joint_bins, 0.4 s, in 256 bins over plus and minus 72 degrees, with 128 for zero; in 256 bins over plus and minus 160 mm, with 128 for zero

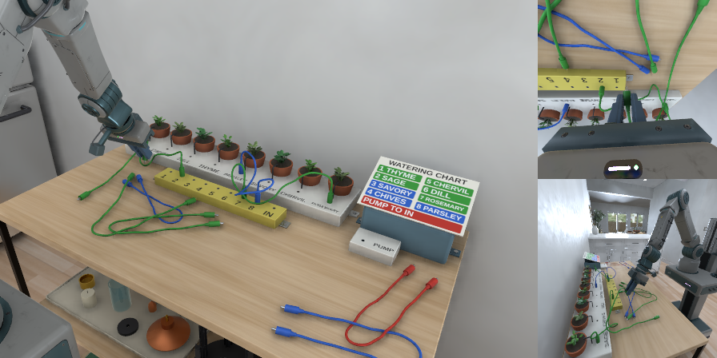R joints -2 35 22 112 -83 16 86, 624 172 111, 53 8 -84, -16 99 0, 12. Torso joints 427. Base. Camera -76 -588 625, 75 42 -51, 50 -86 4

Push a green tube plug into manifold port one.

142 138 146 136 49 161 205 0 128 128 128 128
